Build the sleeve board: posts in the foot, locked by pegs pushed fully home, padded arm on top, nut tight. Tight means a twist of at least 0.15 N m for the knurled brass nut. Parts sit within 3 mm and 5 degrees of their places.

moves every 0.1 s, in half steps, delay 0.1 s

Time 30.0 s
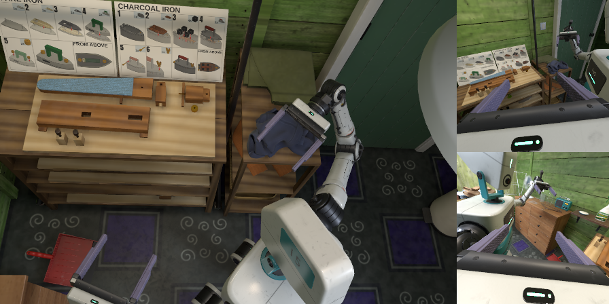C565 R568773373435527429426501567128e647819402 L469767301536527589593495464128e467811206

hold
R499504502503502499500
R498510506506502496500
R493528512516506487500
R487550523530514478500
R484568535542518470500
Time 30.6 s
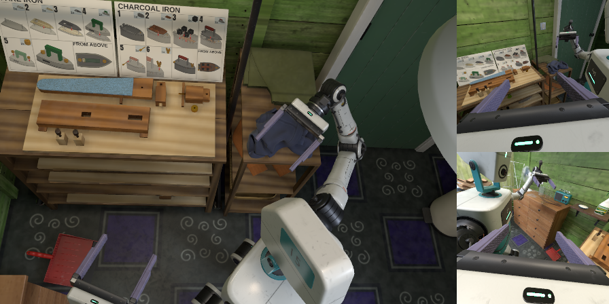C565 R567778375435538434429500570128e648816403 L469767301536527589593495464128e467811206

R483580543549522464500
R483586547552524463500
R484586550552524463500
R485586554552524461500e540348449
R485586554552524461500
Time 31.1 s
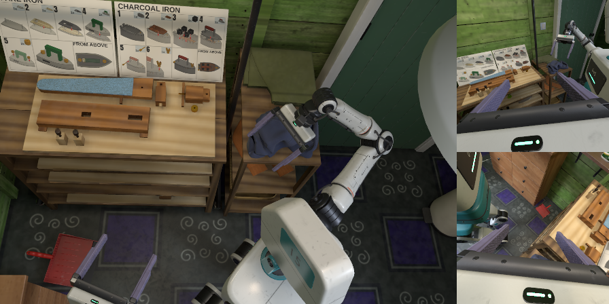C565 R562800387446581476443486581128e660791397 L469767301536527589593495464128e467811206

R484588556552522463500
R483590558551522464500
R482582551542518471500
R482570538526512483500
R488550525514506493500
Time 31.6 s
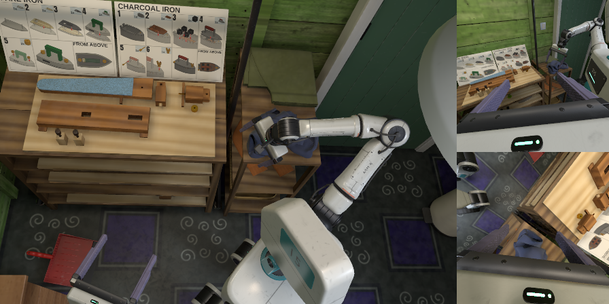C565 R558825403478594525451467581128e646747386 L469767301536527589593495464128e467811206

R492528514
R493512506
hold
hold
hold
R500496500 L500496500
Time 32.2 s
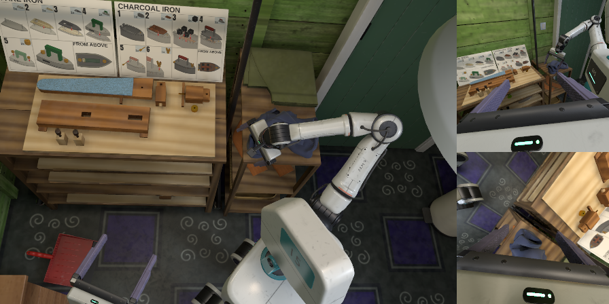C565 R557829405479594527451466580128e643746387 L469767301536527589593495464128e467811206

R500486500e502490501 L500486500e499488502
R500474500e499474502 L500474500e500474500
R500462500e499460502 L500462500e500462500
R500454500e500456500 L500454500e500454500
R500446500e501454496 L500444500e497446501
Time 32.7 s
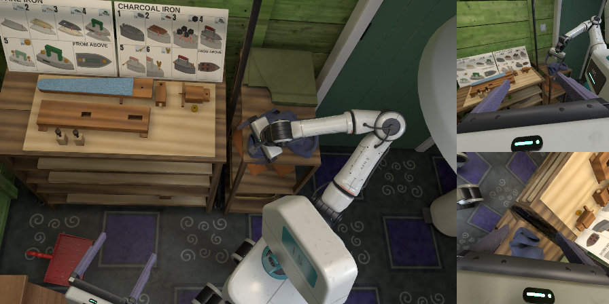C565 R557824405478594527451466580128e644741387 L469761301536527589593495464128e467806206

R500450500e501456496 L500450500e497450501
R500458500e500460500 L500458500e500458500
R500462500e500460500 L500460500e500462500
R500460500e500460500 L500460500e500460500
R500460500e500460500 L500460500e500460500
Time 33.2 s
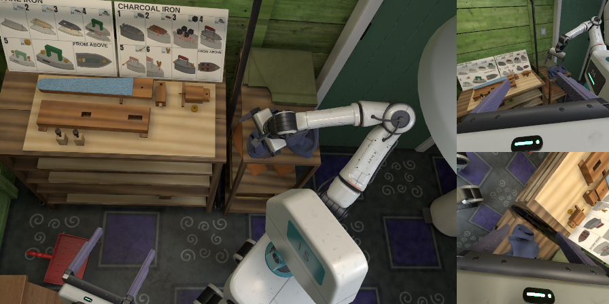C565 R556810405478594527451466580128e644729387 L469748301536527589593495464128e467793206

R500460500e500460500 L500460500e500460500
R500462500e500460500 L500460500e500462500
R500462500e500460500 L500462500e500462500
R500462500e499460502 L500462500e500462500
R500458500e500458500 L500458500e500458500
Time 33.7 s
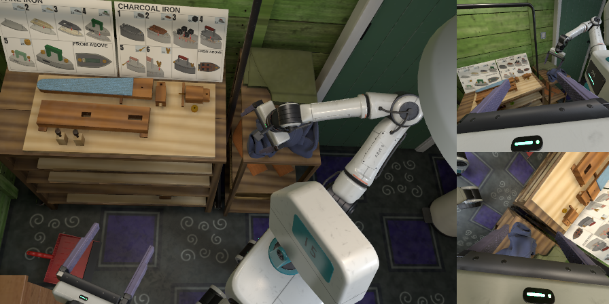C565 R557798405478594527451466580128e644716387 L469736301536527589593495464128e467780206

R500462500e500458500 L500462500e501460498
R500470500e497460503 L500470500e503468497
R500484500e497474503 L500484500e503482499
hold
R500500500
